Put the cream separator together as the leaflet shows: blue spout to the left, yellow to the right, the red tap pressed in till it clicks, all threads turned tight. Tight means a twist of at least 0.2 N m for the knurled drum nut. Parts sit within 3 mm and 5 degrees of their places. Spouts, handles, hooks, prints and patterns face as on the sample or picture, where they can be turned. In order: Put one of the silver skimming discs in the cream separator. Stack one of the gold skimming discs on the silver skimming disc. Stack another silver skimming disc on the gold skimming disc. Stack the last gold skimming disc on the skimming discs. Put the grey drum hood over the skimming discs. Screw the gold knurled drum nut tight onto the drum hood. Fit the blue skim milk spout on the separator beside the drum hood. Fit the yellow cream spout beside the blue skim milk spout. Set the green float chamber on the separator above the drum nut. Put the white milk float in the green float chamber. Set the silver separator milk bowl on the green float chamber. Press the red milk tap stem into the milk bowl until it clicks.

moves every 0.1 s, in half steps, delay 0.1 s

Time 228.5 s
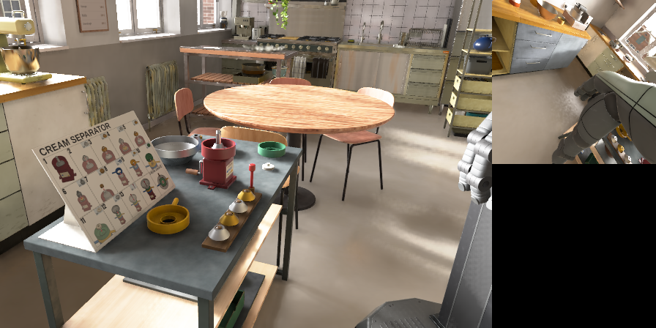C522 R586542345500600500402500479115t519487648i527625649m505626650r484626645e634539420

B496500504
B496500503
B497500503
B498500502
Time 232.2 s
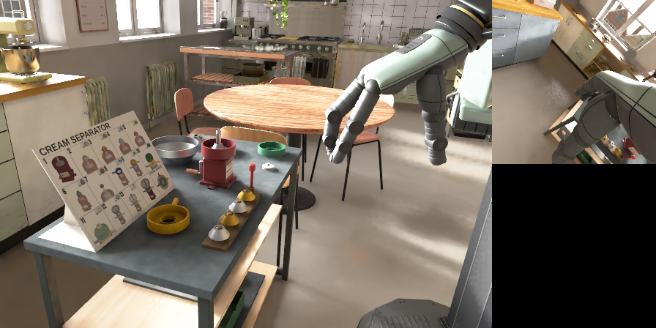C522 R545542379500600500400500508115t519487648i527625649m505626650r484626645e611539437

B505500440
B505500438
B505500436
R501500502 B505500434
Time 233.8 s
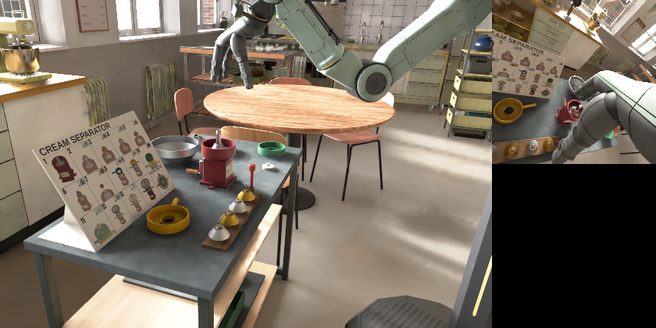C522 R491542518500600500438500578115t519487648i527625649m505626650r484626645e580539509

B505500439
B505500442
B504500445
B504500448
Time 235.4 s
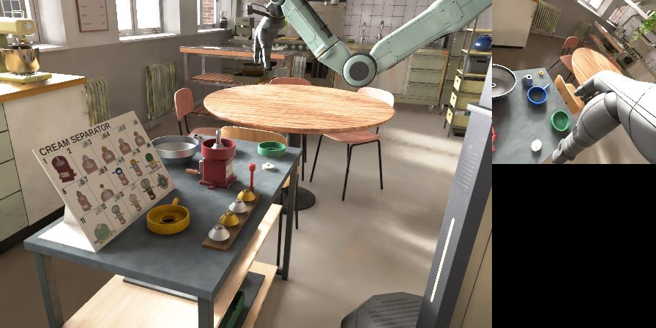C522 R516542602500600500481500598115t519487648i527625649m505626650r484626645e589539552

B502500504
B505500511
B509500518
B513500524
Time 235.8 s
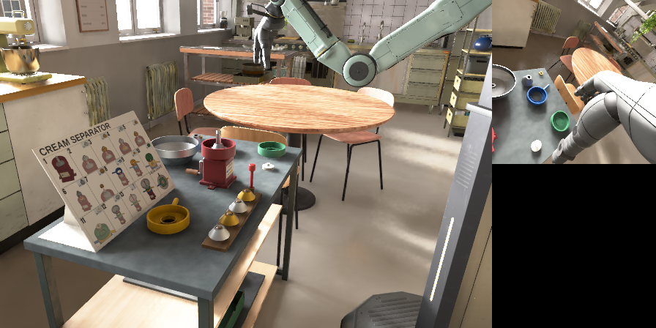C522 R514542601500600500479500598115t519487648i527625649m505626650r484626645e588539552

R498502502 B516500530
B519501536
B521501541
R499500498 B524501545
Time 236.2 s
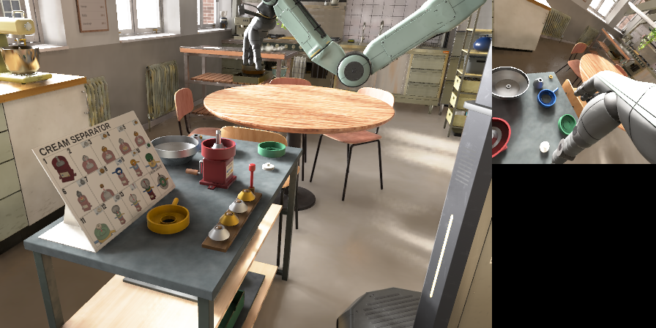C522 R503542592500600500469500595115t519487648i527625649m505626650r484626645e581539551

B526501549
B529501555
R500500500 B531502559
B532502562
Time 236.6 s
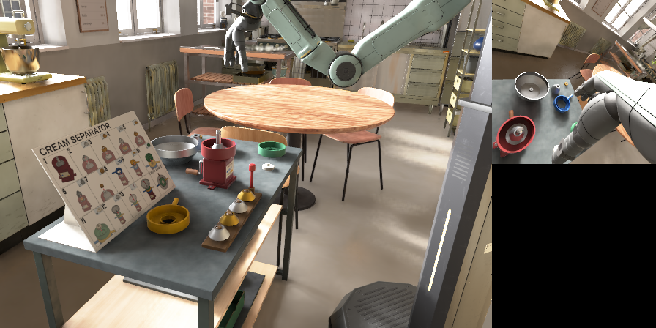C522 R489542576500600500454500589115t519487648i527625649m505626650r484626645e572539548

B533502563
B534502565
B535502567
B535502568
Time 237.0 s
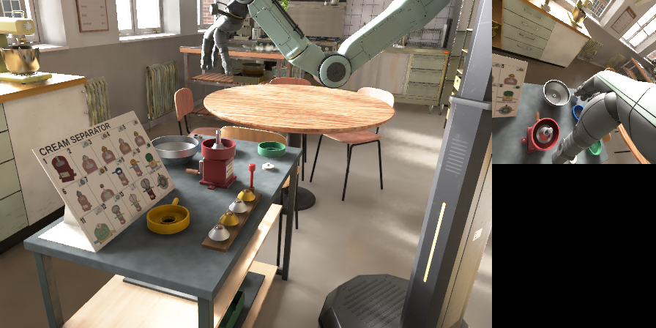C522 R474542553500600500437500578115t519487648i527625649m505626650r484626645e561539542

B535502568
B535502567
B534502566
B533502564
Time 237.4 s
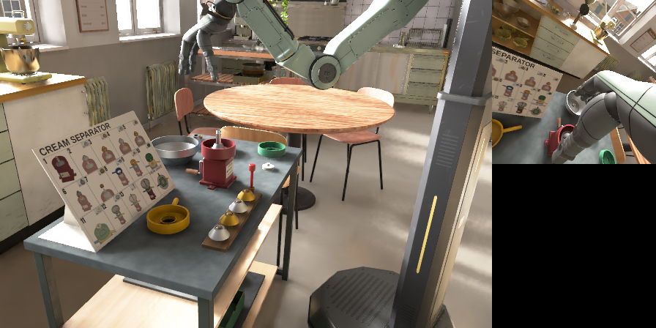C522 R464542527500600500423500563115t519487648i527625649m505626650r484626645e552539534

B532502561
B530502557
B528502554
B526502549
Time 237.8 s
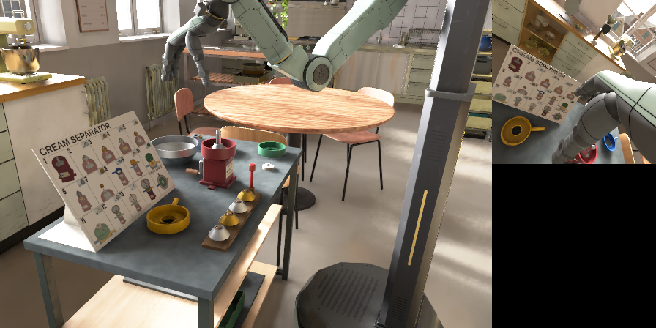C522 R460543505500600500413500550115t519487648i527625649m505626650r484626645e547539528

B523502543
B520501538
R501498502 B517501533
B514501528
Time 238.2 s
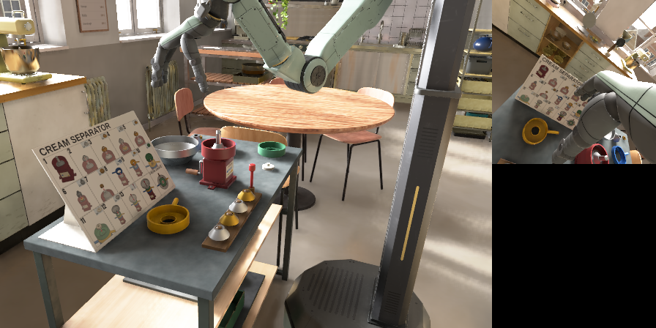C522 R460543485500600500407500536115t519487648i527625649m505626650r484626645e541539520

B511501522
R501500502 B508501515
R499500503 B505501510
hold
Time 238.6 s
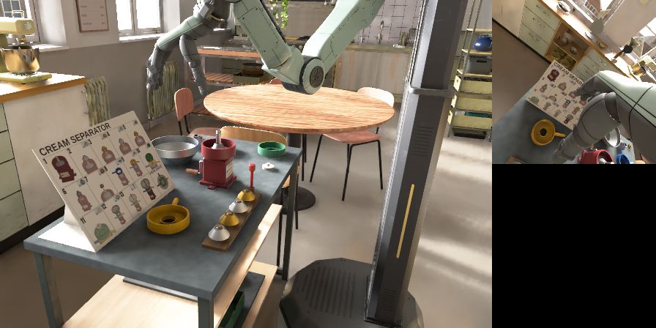C522 R460543478500600500405500530115t519487648i527625649m505626650r484626645e540539518

hold
hold
hold
hold
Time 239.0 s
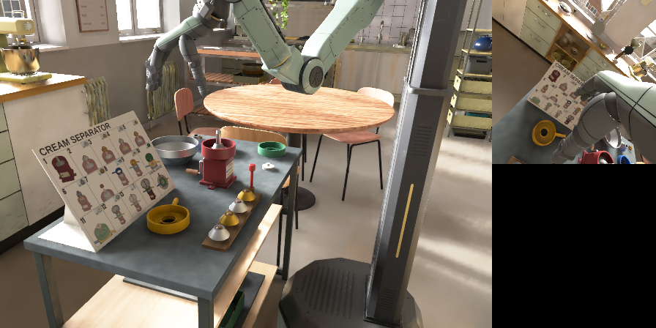C522 R460542477500600500405500530115t519487648i527625649m505626650r484626645e540539517

hold
hold
B500500500
hold
Ri501500500m501500500r500482501
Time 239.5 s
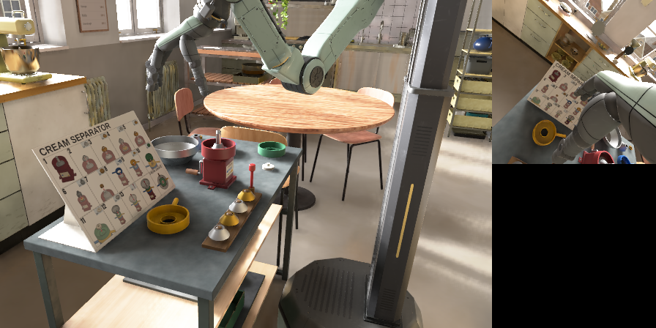C522 R460542477500600500405500530115t519487648i527625649m505626650r484626645e540539517

Ri503500500m502500500r500449490
Rm502500500r502428457
Rm502500500r503447439
Rr502480450
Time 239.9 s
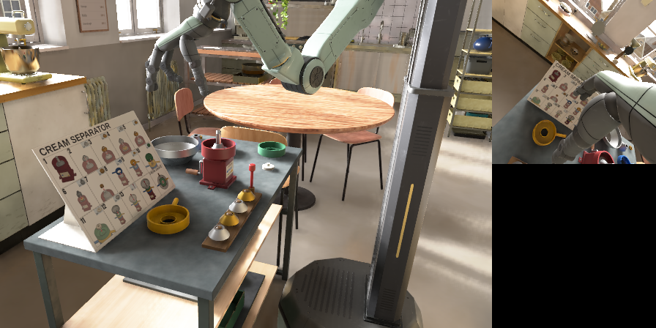C522 R460542477500600500405500530115t519487647i530625649m507626650r486550603e540539517

Rr501500481
Rr500500494
R500502500t500501500i500496501m500499500r500500497
R506520500500496500500t500504501i500493501m500495500
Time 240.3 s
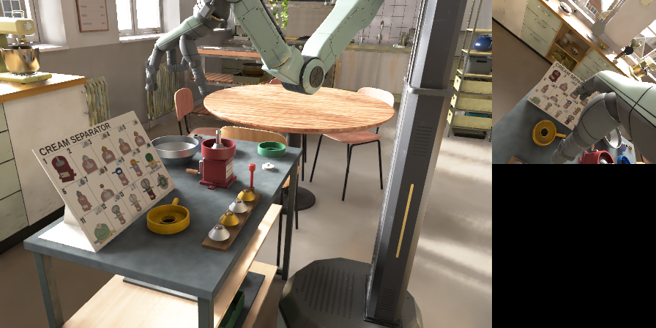C522 R460543477500600500405500530115t519487647i530625649m508626650r486549582e540539517

R514544497500492500500t500507501i501491500m500492500r500500499
R520570497500486500500t500509501i501491500m500490500
R526588497500482500500t500510500i500490500m500490500
R530598495500482500500t500510500i500490500m500490500
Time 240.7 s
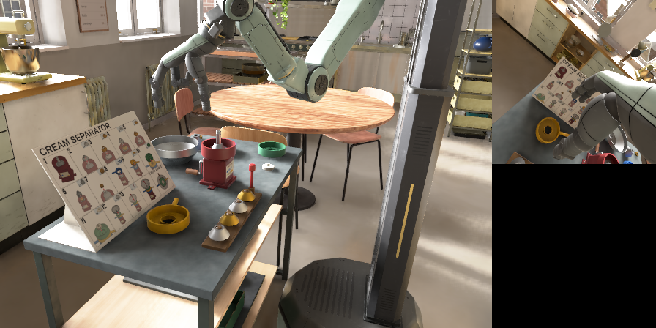C522 R465557476500600500402500520095t520498649i531611650m508614650r486549580e547548523

R530600495498482501500t500510500i500490500m500490500
R530600495498482501500t500511500i500490500m500490500
R530600493500480500500t500511500i500495500m500490500
R528600496500480500500t500503500i500496500m500495500
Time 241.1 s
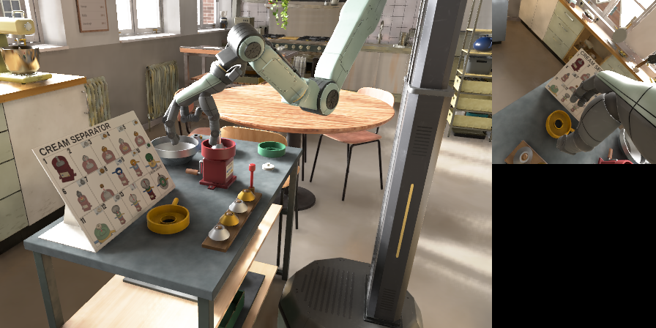C522 R470576475500600500400500508072t520510649i531599650m508602650r486549580e555557529

R528600496498482501500t500503500m500496500
R528600496498482501500t500504500i500497500r500500499
R530600495500480500500t500499500i500499500m500499500r500499500
R530600495500480500500t500501500r500499500
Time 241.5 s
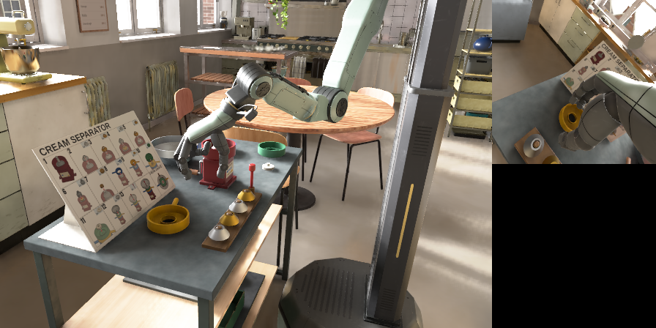C522 R477599474500600500400500493062t520515649i531596650m508597650r486549579e564564538

R528600494498482501500i500501500r500500501
R526598497498482501500
R526596497498482501500
R522578496498486501500
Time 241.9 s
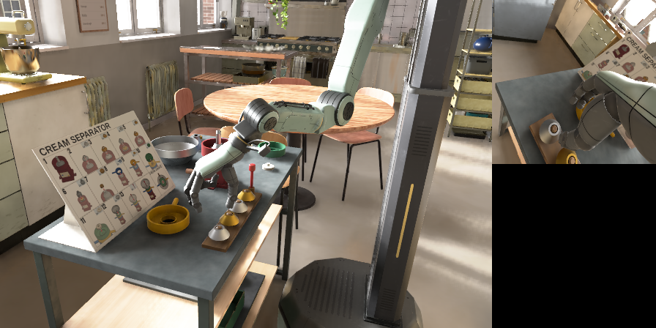C522 R483621473500600500402500479063t520515649i531597650m508597650r486548580e571569544

R516554496500490500500
R508530499500494500500
hold
R500500500
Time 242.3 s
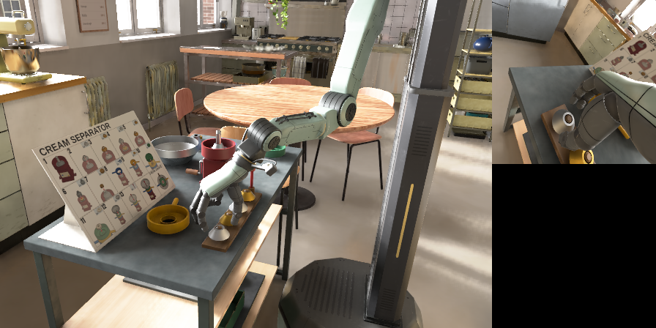C522 R486631473500600500404500472063t520515649i531597650m508597650r486548580e574570546

hold
R500500500
R500510500
R499520498
R499520498
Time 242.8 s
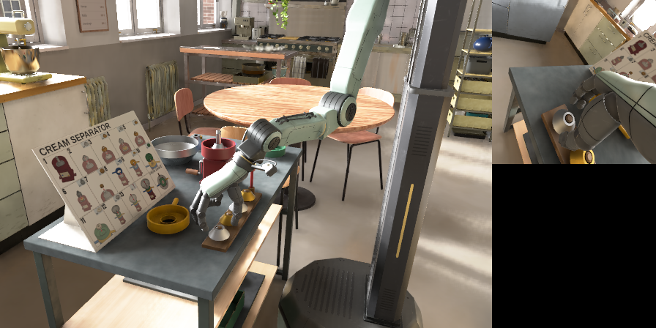C522 R486633473500600500404500473063t520515649i531597650m508597650r486548580e574570546

R499516498
R502516499
R502518499
R501516502
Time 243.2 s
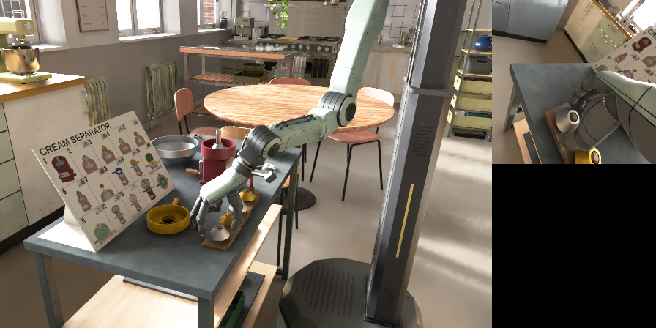C522 R486637472500600500404500472063t520515649i531597650m508597650r486548580e573570546

R498510501t500501500i500499500m500499500
R500506500t500504500i500495500m500495500
Rt500505500
Rt500505500i500495500m500495500
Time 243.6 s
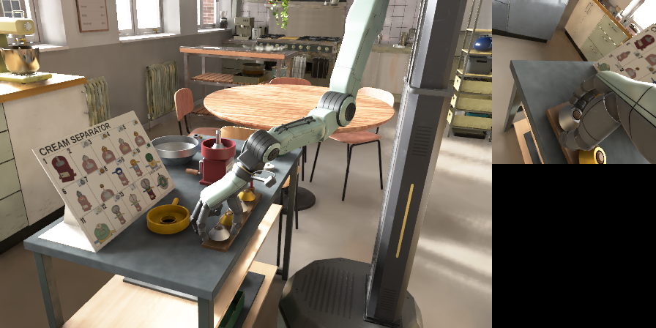C522 R486639472500600500404500473057t520517649i531594650m508594650r486548580e573570546

Rt499504500i500496500m500495500
Rt499499500m500499500
Rt500503500i500499500m500499500r500500499
Rt501508499i500498499m500498499r500500496
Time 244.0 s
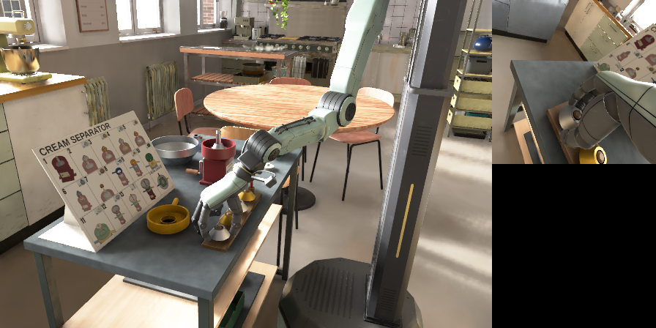C522 R486639472500600500404500473052t519519649i531590650m508591650r486548580e573570546

Rm500497499
Rt501509499i499496500m500495499r500500496
Rt500508499i499495500r500500497
Rr500500497
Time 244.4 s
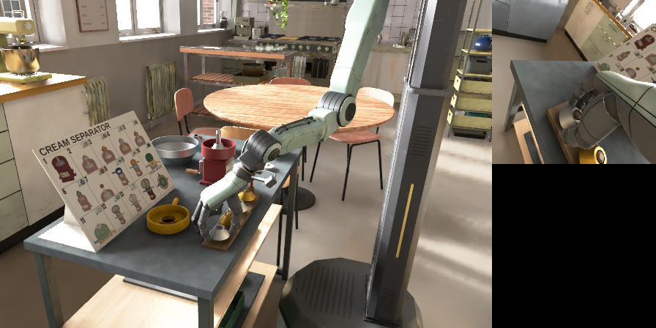C522 R486639472500600500404500473051t520521649i531590650m508591650r486548576e573570546

R500484500r500501497
R499464503r500501497
R498450511
R498446524r500501497
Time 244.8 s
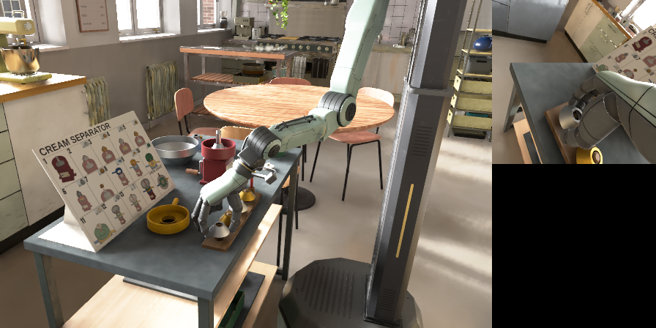C522 R486634473500600500404500473050t520521649i531590650m508591650r486549572e574570547

R497446550499500503500
R494450577
R493454592501500502500t501508499r500501498
R491454597501500502500
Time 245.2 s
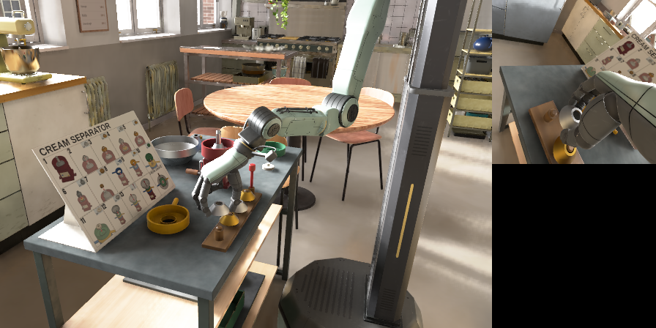C522 R485622485498600499404498473050t520521649i531590650m508591650r486550569e580573556

R492456599499500503500
R491458597
R491458597501500502500
R492458599
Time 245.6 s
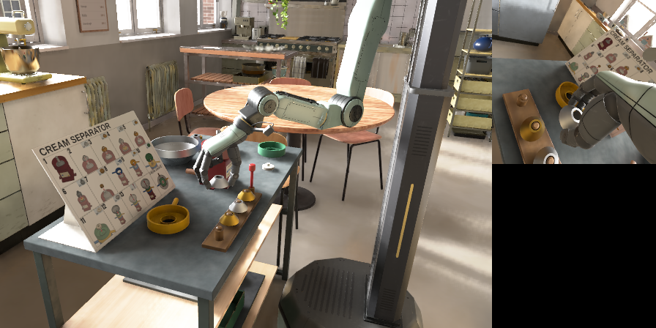C522 R483613504497600498404496472050t520521649i530590650m508591650r486551567e585575562

R492458599501500502500
R491458597501500504500
R491456597501500504500
R492456599
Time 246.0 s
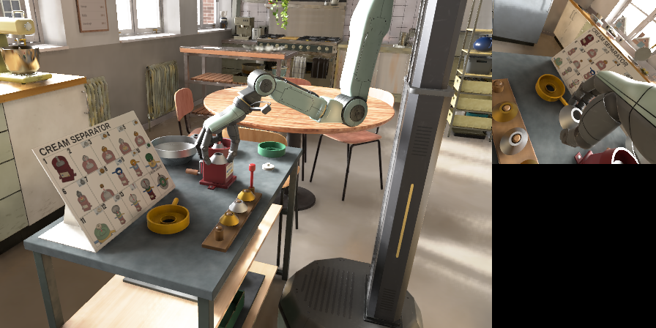C522 R481603528494600498404494472050t520521649i531590650m508591650r486551567e590575568

R492458599501502502500
R491458597501502502500
R491458597501500502500
R491460597501500502500
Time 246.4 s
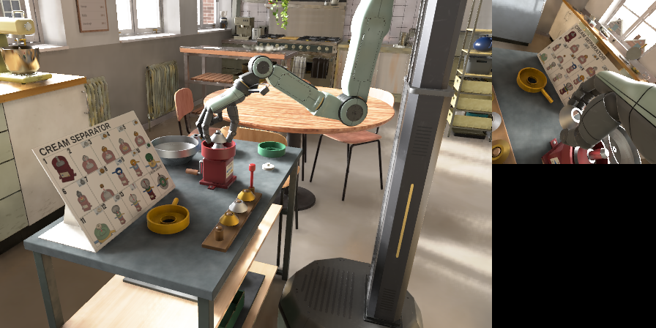C522 R479593550492600497404492472050t520521649i531590650m508591650r486551567e589575570

R493472590501500502500
R493490579501500502500
R495512555
R496526529
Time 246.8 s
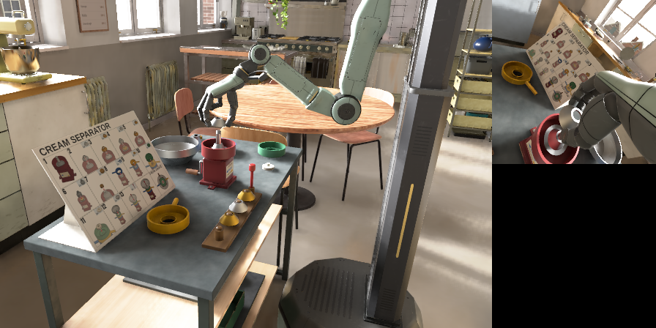C522 R478589568490599497405490472050t520521649i530590650m508591650r486551567e586575572

R498522511
hold
R500502500
hold
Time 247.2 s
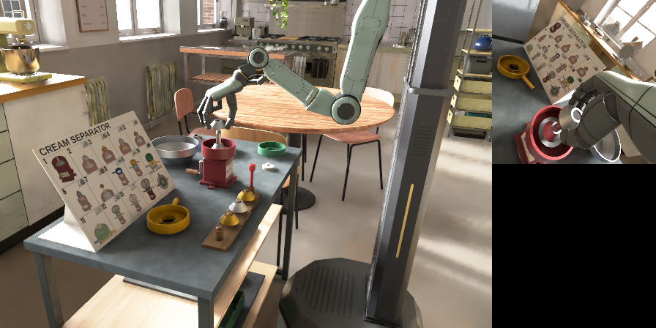C522 R478592571490599497404490472050t520521649i530590650m508591650r486551567e587575572

hold
R501508497
R502522495
R502536495
R503544497
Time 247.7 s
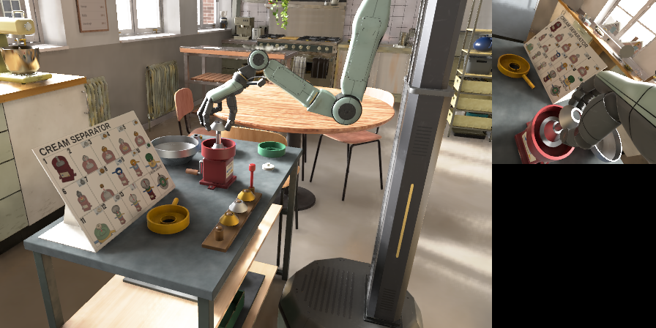C522 R478595570491600497404490472050t520521649i530590650m508591650r486551567e588575572

R502548499
R500550500
R500540500
R502528499
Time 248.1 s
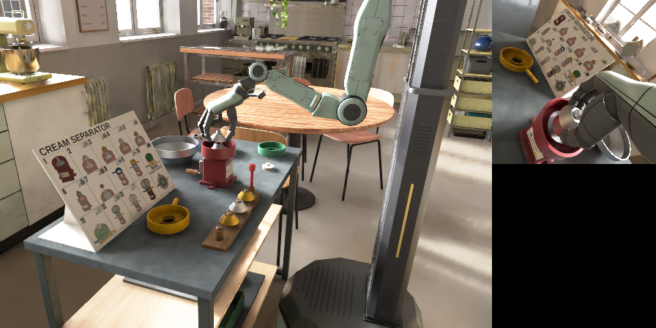C522 R478606570491600497404490472050t520521649i530590650m508591650r486551567e593576571

R500516500
R500510500t500507499i500497499m500496499r500501500
R500506500498502501500t500503500i500499500m500499500r500501500
Rt500499500i500501500m500501500r500499500
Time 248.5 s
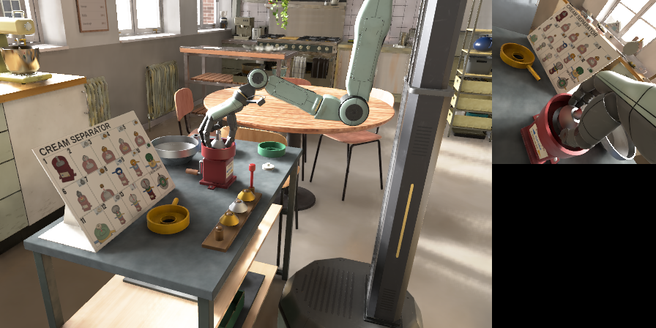C522 R478610570490599497404490472050t520521649i531590650m508591650r486551567e593576571

Rr500499500
Ri500501500m500501500
Rt500499500i500501500m500501500
Rt500498500i500502500m500502500
Rt500495500i500506500m500504500r500499502
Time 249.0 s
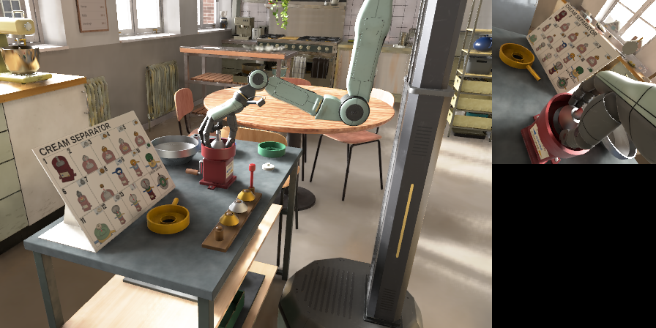C522 R478610570490599496404490473054t520519649i531591650m508593650r486551567e594576571

Rt500497500i500505500r500499506
R500490500r500498509
R500466500m500502500r500498507
R501448497r500499505
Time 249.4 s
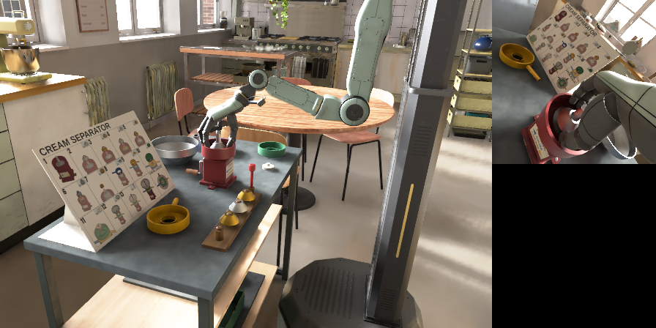C522 R478608570490599496404490473062t520515649i531597650m508596650r486549575e593576571

R501446491r500500503
R503458473501500497500
R508482446r500500501
R514504422501500497500
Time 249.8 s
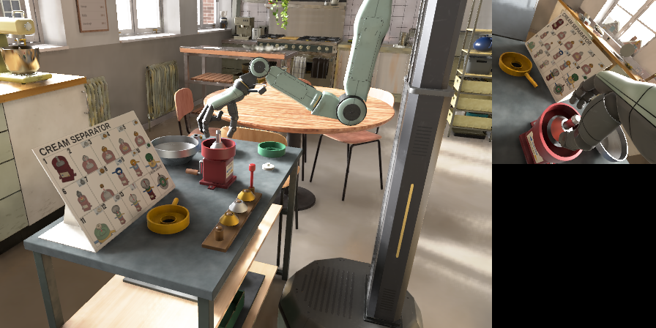C522 R479598566491600497404490473062t520515649i531597650m508597650r486548579e591576571

R517520408
R515528403501498497500
R517534402500498496500
R516538405499500496500
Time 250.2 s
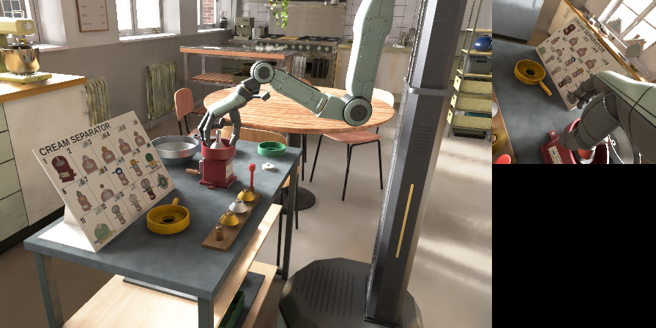C522 R482603546493600499404493473062t520515649i531597650m508597650r486548579e595576570

R517540406499500496500
R517540406
R516540405499500498500
R516540405500500496500
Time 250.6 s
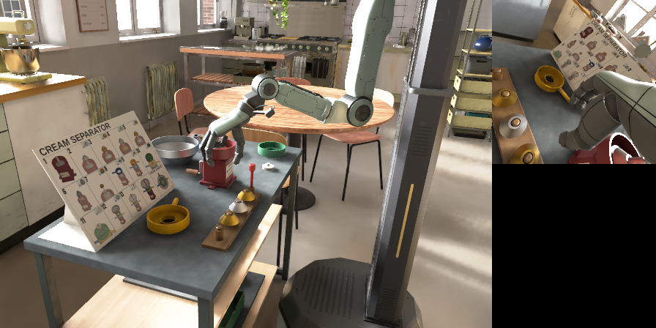C522 R486612525496600499404496473062t520515649i531597650m508597650r486548579e594576569

R516542405
R515542407499498498500
R516542411499498496500
R514538418
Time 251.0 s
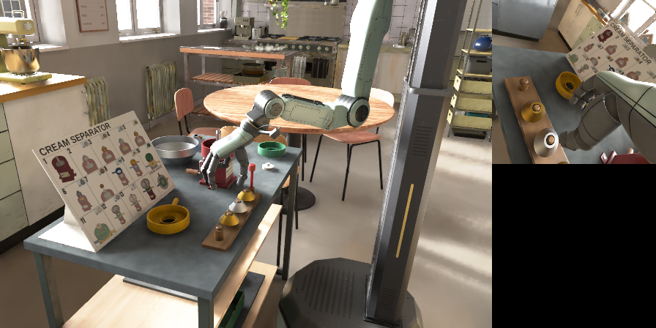C522 R489621504498600500404498472062t520515649i531597650m508597650r486548579e588575564

R511532438499500498500
R506522464
R503508484
R501502497
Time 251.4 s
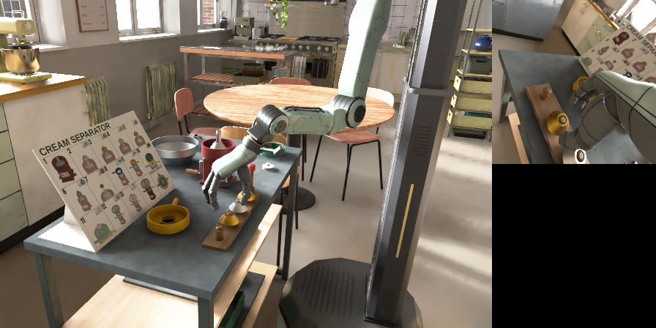C522 R492627492499600500404500472062t520515649i531597650m508597650r486548579e585574560

hold
hold
R502512499
R501524497
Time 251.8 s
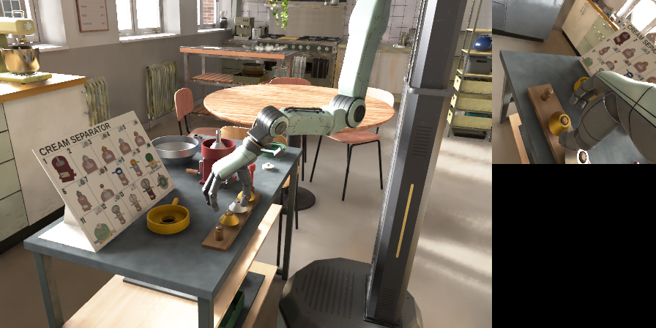C522 R492627492499600500404499472062t520515649i531597650m508597650r486548579e586575560

R501536497
R500544500
R501538502
R500524500500500500500
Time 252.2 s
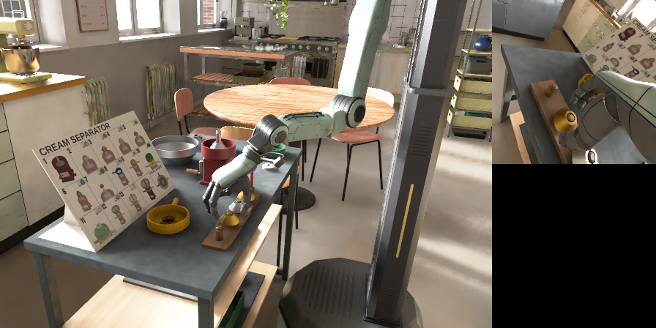C522 R492636492500600500404500472062t520515649i531597650m508597650r486548579e585574560

R500514500
R500510500t500502500i500498500m500498500
Rt500505500i500495500m500495500
Ri500495500m500495500
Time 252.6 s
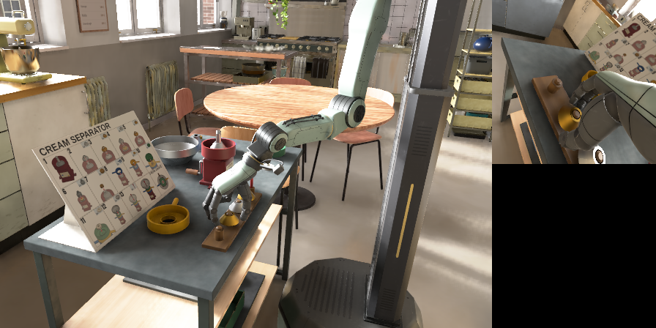C522 R492639492500600500404500472060t520516649i531596650m508596650r486548579e585574560

R500500500t500505500i500495500m500495500
Rt500504500i500496500m500496500
Rt500502500i500499500m500499500
Rt500506499i500498499m500498499r500501498
Rt500508499r500500496
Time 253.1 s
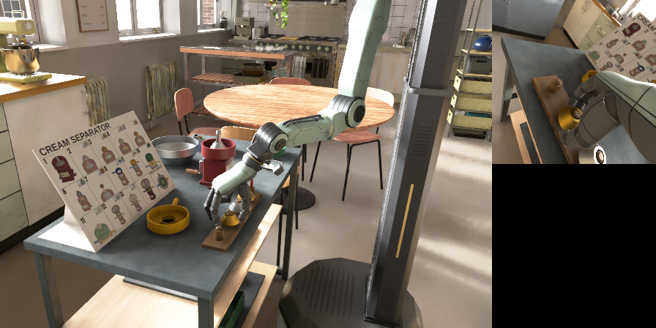C522 R492639492500600500404500472053t520519649i531591650m508591650r486548579e585574560

Rt500508499i499495500m500496499
Ri499495500m500495499r500500497
Rr500500497
R500496500r500500497
